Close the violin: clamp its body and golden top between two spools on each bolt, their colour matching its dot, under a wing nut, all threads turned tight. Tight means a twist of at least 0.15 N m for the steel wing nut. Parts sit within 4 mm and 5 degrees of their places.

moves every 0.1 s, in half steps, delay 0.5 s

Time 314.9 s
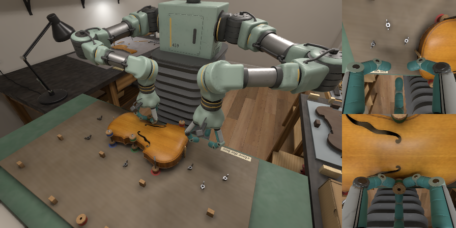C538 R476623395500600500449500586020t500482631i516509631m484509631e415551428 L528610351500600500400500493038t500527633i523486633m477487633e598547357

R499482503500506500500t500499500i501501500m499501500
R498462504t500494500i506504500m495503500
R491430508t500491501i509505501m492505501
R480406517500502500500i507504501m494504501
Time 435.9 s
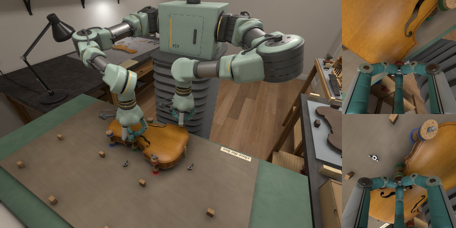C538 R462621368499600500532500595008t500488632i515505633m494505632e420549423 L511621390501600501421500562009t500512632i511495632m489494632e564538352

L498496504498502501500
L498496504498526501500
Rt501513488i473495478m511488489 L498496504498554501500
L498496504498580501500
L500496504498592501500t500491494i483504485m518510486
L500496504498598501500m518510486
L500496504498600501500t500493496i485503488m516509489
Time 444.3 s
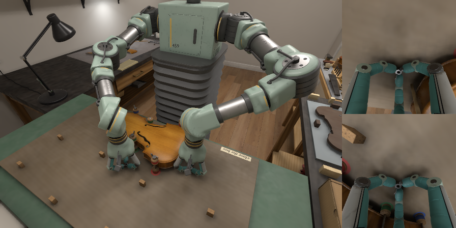C538 R456641348500600500407500536014t500484632i513507632m487508632e438557413 L517641345500600500403500475014t500516633i513493633m487493633e579549353

hold
R500496504 L499494503
R499484505i496496497 L499482503
R499464505500498500500 L499464503m503501499
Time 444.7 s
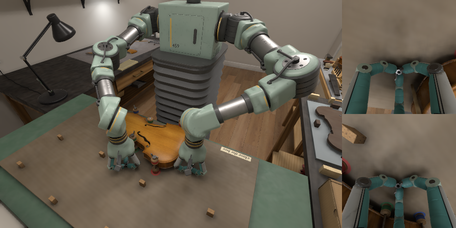C538 R456641348500600500407500536012t500484633i512507633m490506633e438557413 L518641345500600500403500475012t500515632i512493632m489494632e579549353

R497430506500494500500 L499430503t500499500i496501499m502500500
R496400509500490500500 L498400504
R492378514500478500500 L495378508500488500500m502500499
R489372520500464500500 L489374516500474500500t500499499
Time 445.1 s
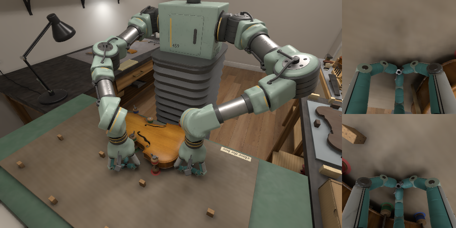C538 R456641348500600500407500536009t500486632i510507632m490506632e438557413 L518641345500600500403500475010t500514632i512493632m490495631e579549353

R482392529500446500500 L477392532500446500500
R477418537500434500500 L464418549500422500500e474462499
R470452543502426499500 L446450569500398500500e456488496
R463476552502420499500 L432474586502382499500i496502497
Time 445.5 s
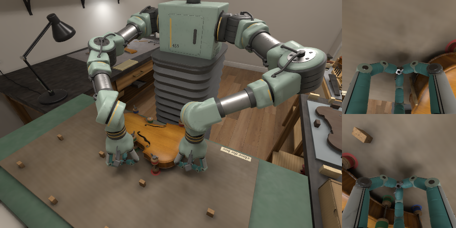C538 R455633348500600500406500534009t500486633i510507632m490506632e435552413 L517633344500600500403500475011t500515632i512493633m489495632e581544353

R458490559502418499500i497495497 L419490599502372499500t500498499i496503497m503501498
R456494563500416500500 L414496606502368499500i495503497m504501498
R455496566500416500500 L411498613500364500500
R455498566500414500500 L409496617500364500500
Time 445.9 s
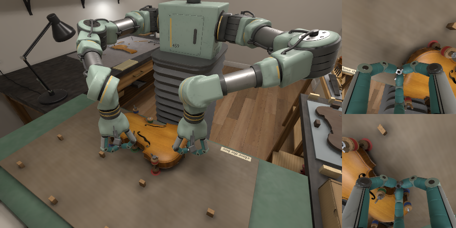C538 R453616352500600499401500510009t500486633i510507632m490506632e428539416 L515616348499600500411500454011t500515632i512493633m489495632e582535353

R458498562500414500500 L409498617500364500500
R461498556500416500500 L410498616500364500500
R467498547501420502500 L417498607500364500500
R474498539500426500500t500504497m502499499 L424498596501368502500
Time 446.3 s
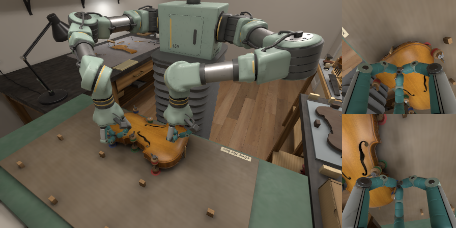C538 R447613360500600500406500467009t500485633i510506632m490506632e420534423 L503613362500600500457500410010t500514632i512493633m489495632e571537352

R481496530500438500500 L441498577501382502500
R486496524500452500500 L456498559501402502500
R493496516501468502500 L472496540500430500500
R498498508501482502500 L485498525500456500500
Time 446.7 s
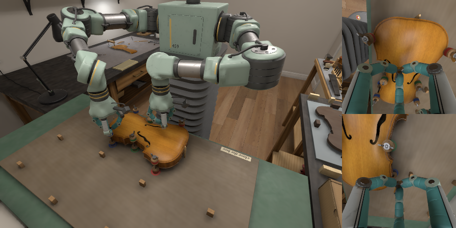C538 R440613369500600499430500428009t500485633i511506632m490506632e411532430 L489613379500600500528500404010t500514632i512493633m490495632e554544354

R500498504 Li496502497m502500499
R502498503500496500500 L499498505500490500500t500499499i497501498
hold
Lm502500499
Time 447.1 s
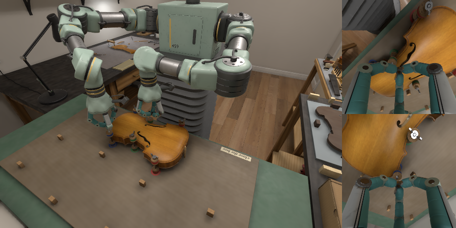C538 R436613375500600499460500408009t500486632i511506632m490506632e407530435 L478613393500600500581500441010t500514632i512493633m490495632e539552358

Rm501498499 Li496502498
hold
hold
hold
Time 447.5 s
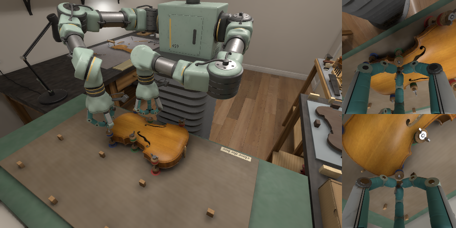C538 R436613375500600500468500405009t500486632i511506632m490506632e407529435 L476613396500600500591500458010t500514632i512493632m489495632e536554360

hold
R504498500 L505498501
hold
hold
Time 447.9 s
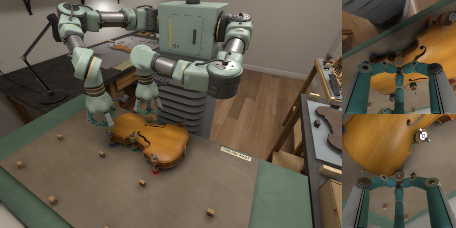C538 R436613376500600500468500405009t500486632i511506632m490506632e407529435 L476613396500600500591500458011t500515632i512493633m489495632e536554360

L503498501500498500500
hold
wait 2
R501504502t500505497i495495496m502497499 L501506502t500498499i495502497m503501498
R498512501t500508495i491492493m506495495 L498514501t500496498i492504495m506502496
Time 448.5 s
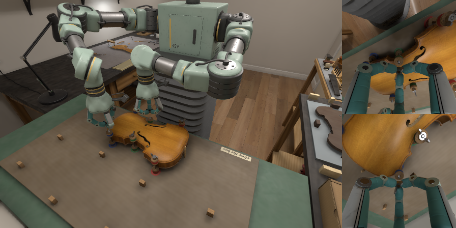C538 R436613375500600500468500405009t500486632i511506632m490506632e407529435 L476613396500600500591500458011t500515632i512493633m489495632e536554360

R498520501t500510494i489491491m509493493 L498522501t500495497i491505494m508503495
R500524500 L498524501500502500500
R500522500500508500500t500510493m509494493 L501522502500508500500
R501518502500518500500 L503520501500518500500m506502496
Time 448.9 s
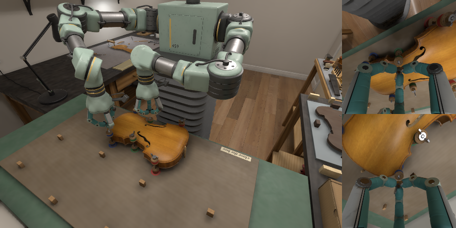C538 R436613375500600500468500405009t500486632i511506632m490506632e407529435 L476613396500600500591500459011t500515632i512493633m489495632e536554360

R501514502500542500500 L504514502500540500500
R502512503500564500500e499526498 L502512503500564500500
R502510503500590500500e497532499 L502508503498590501500
R502508503500608500500 L501508502499610503500
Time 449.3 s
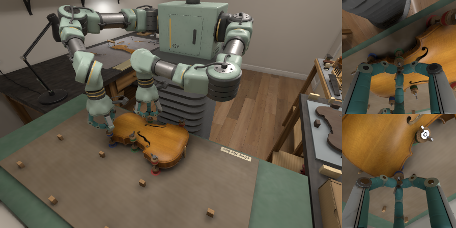C538 R436616375500600500468500405008t500486632i510505632m490505632e407531435 L476617395500600500591500459009t500514631i511493632m491496631e536556360

R502506503500622500500 L501506502501622502500t500495497i491506493
R502506503500620500500 L502506503500620500500t500494497i490506492m508503495
R502504503500590500500 L502504503500590500500t500493496i489507491m509504494
Li488507491
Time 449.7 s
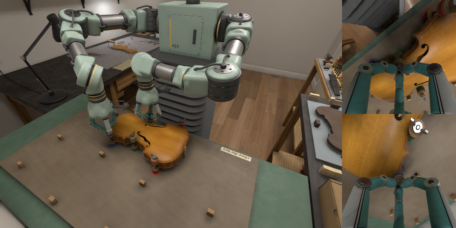C538 R436619375500600500447500415008t500486632i510506632m491505631e407534434 L476619396501600500579500439009t500514631i511493632m491496631e536557360

R502498503500522500500 L503498501
hold
hold
hold
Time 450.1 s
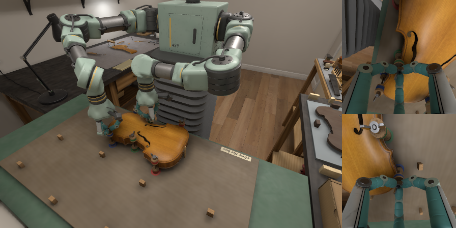C538 R435621375500600500407500462008t500486632i510506632m491505631e406538435 L476621396500600500528500404008t500513631i511493632m491496631e535552360

R502498503500546500500t500512493i487489489m511493492 L503496501500546500500t500492494i487509489m512505491
R502498503500592500500t500515490i483487484m515491488 L504496502500590500500t500488492i483511485m516507488
R503498505500628500500t500515489i482487483m516490487 L504496502500628500500i483512484m516507487
R504498502500644500500 L504496502500644500500t500488492
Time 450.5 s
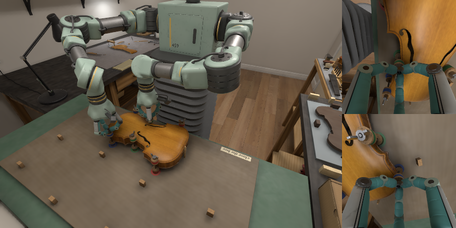C538 R435621375500600500403500477008t500486632i510505632m491505631e406539435 L476621396500600500513500401008t500513631i510493632m490496631e535550360

R504498502500648500500 L504496502500650500500
R504498502500652500500 L504496502500652500500
R504498502500652500500 L504496500500652500500
R504498502500652500500 L504496500500652500500
